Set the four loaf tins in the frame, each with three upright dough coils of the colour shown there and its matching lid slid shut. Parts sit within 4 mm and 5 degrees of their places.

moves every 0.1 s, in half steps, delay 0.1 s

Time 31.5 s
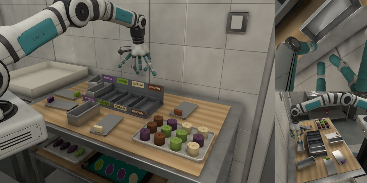C523 R504593541506599511554487583034t500475646i613463629m515520646r485520646l388464630e446514449

hold
R503500497501500499500
hold
R501500499
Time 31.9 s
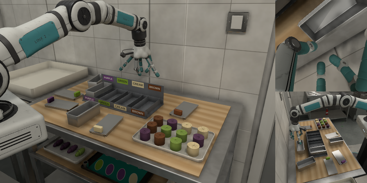C523 R505594541507599512551486585034t500475646i613463629m515520646r485520646l388464630e446514449

R500504500
R497530503
R494558506
R496570504
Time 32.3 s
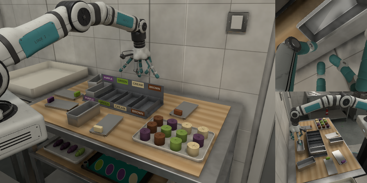C523 R504600542507599512551486585034t500475646i613463629m515520646r485520646l388464630e446517450

R500566503t500501500m499499500l499500499
R501552499t500504500m497496500r502497500
R501536499t500504500
R501516499t500504500m497496500r502497500
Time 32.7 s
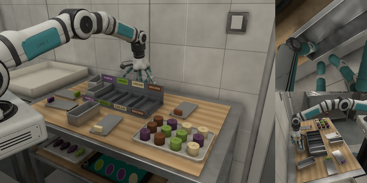C523 R504611542507599512551486585028t500478646i613463629m513517647r487518646l389464631e447522452

Rt500504500m497496500r502497500
R501506499t500504500m497496500r502497500
Rt500504500i499500501m497496500r503497500
Rt500504500m497496500r503497500
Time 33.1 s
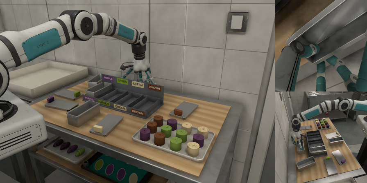C523 R504612542506599512552486585018t500483646i614463628m510513647r489515646l389464631e447523452

Rt500504500m497496500r503497500
Rt500505500m497495499r502496500
Rt500505500m496495499r502496500
Rt500499500m497496500r503496500
